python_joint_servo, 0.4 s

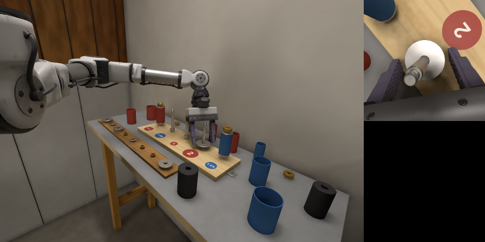R joints -33 92 94 98 66 81 79, 681 -197 46, -30 -25 -92, -64 77 0, 64. Torso joints 587. Base. Camera 137 -335 327, 86 36 -35, 40 -92 4
arm.servo_j([-0.577, 1.601, 1.637, 1.702, 1.154, 1.413, 1.374])
arm.gripper.move(0.064)
torso.move(0.587)
base.move(0.000, 0.000, 0.000)

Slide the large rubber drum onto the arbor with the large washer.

arm.servo_j([-0.604, 1.708, 1.541, 1.786, 1.087, 1.452, 1.249])
